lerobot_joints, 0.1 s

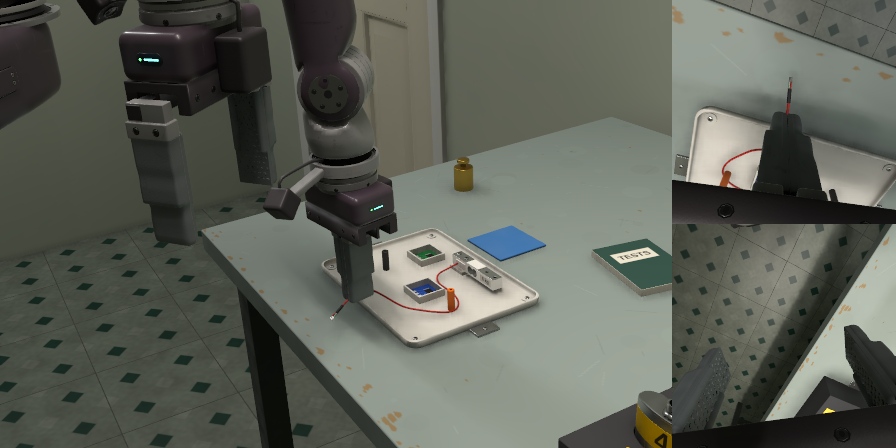R joints -33 24 30 85 0 41 33, 412 36 265, 0 0 -100, 0 100 0, 94. L joints 17 42 49 81 -4 7 47, 385 291 47, 1 1 -100, -87 49 0, 0. Torso joints 813. Camera 739 -406 486, -43 80 -42, 90 43 -9
{"right_j1.pos": -32.5, "right_j2.pos": 23.6, "right_j3.pos": 29.5, "right_j4.pos": 85.5, "right_j5.pos": 0.0, "right_j6.pos": 41.5, "right_j7.pos": 32.5, "right_grip.pos": 100, "left_j1.pos": 17.2, "left_j2.pos": 42.5, "left_j3.pos": 48.7, "left_j4.pos": 81.3, "left_j5.pos": -3.9, "left_j6.pos": 6.6, "left_j7.pos": 47.2, "left_grip.pos": 0, "t1.pos": 812.9}

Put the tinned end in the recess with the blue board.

{"right_j1.pos": -32.5, "right_j2.pos": 23.5, "right_j3.pos": 29.5, "right_j4.pos": 85.5, "right_j5.pos": 0.0, "right_j6.pos": 41.4, "right_j7.pos": 32.5, "right_grip.pos": 100, "left_j1.pos": 22.6, "left_j2.pos": 35.7, "left_j3.pos": 61.1, "left_j4.pos": 70.3, "left_j5.pos": -28.0, "left_j6.pos": 10.6, "left_j7.pos": 69.4, "left_grip.pos": 0, "t1.pos": 812.9}
